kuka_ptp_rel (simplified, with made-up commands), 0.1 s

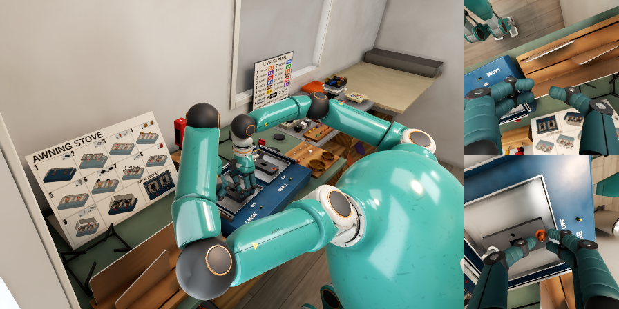R joints 134 14 -80 73 -72 88 91, 411 177 99, -8 0 -100, -99 6 8, 16, tips 0 -17 145, 12 17 147, -12 14 146. L joints 148 120 -87 125 -63 110 116, 331 391 225, 0 0 -100, 25 97 0, 20, tips 0 19 129, 12 -18 131, -12 -18 131. Torso joints 347. Base. Camera -136 725 752, 62 -56 -55, -64 -76 5

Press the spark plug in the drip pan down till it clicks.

R: PTP_REL {A1 0.60, A2 0.12, A3 0.44, A4 -0.25, A5 0.46, A6 0.62, A7 -0.08}
R: GRIP(16.4)
L: GRIP(20.5)
